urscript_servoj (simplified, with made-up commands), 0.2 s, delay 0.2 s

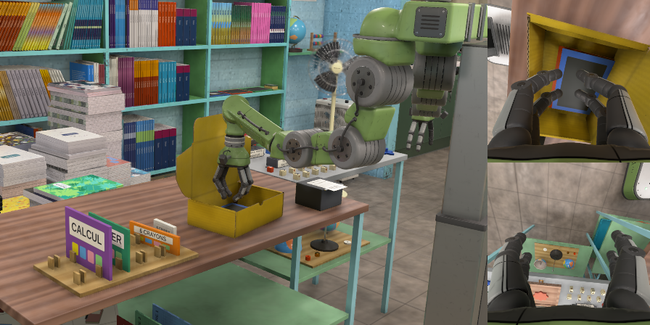R joints 72 65 -9 49 131 134 -31, 275 -784 162, 0 0 -100, 0 100 0, 126, tips 18 -74 147, 18 74 147, -18 74 147, -18 -74 147. L joints -19 17 47 41 127 137 -24, 569 34 98, -2 4 -100, 99 15 -2, 20, tips 18 18 146, 18 -18 145, -18 -18 145, -18 18 145. Torso joints 718. Base. Camera -445 1568 675, 52 -82 -25, -84 -55 4
right: servoj([1.2511, 1.1338, -0.1514, 0.8603, 2.2782, 2.3343, -0.5440])
right: rq_move(0)
right: set_thumb([0.018, -0.074, 0.147])
right: set_index([0.018, 0.074, 0.147])
right: set_middle([-0.018, 0.074, 0.147])
right: set_ring([-0.018, -0.074, 0.147])
left: servoj([-0.3317, 0.3027, 0.8221, 0.7151, 2.2176, 2.3837, -0.4186])
left: rq_move(215)
left: set_thumb([0.018, 0.018, 0.146])
left: set_index([0.018, -0.018, 0.145])
left: set_middle([-0.018, -0.018, 0.145])
left: set_ring([-0.018, 0.018, 0.145])
set_torso([0.718])
set_base([0.000, 0.000, 0.0000])

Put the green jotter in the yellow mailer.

right: servoj([1.2510, 1.1347, -0.1521, 0.8586, 2.2798, 2.3316, -0.5421])
left: servoj([-0.1758, 0.2458, 0.9592, 0.7087, 2.0686, 2.4969, -0.4576])
left: rq_move(217)
left: set_thumb([0.018, 0.019, 0.147])
left: set_index([0.018, -0.019, 0.147])
left: set_middle([-0.018, -0.019, 0.147])
left: set_ring([-0.018, 0.019, 0.147])
